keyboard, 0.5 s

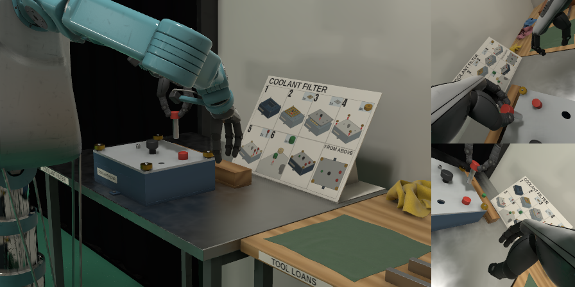R 22 364 1369, 0 100 0, 47 0 89, 49, tips 16 15 124, 23 79 125, 6 79 125. L -107 305 1583, 0 100 0, -99 0 -14, 17, tips 15 -30 124, 24 -60 124, 7 -64 125. Base. Camera 511, 0 24 97, 100 0 0

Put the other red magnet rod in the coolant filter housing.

R> x1 L> a20 f5 s66 x15
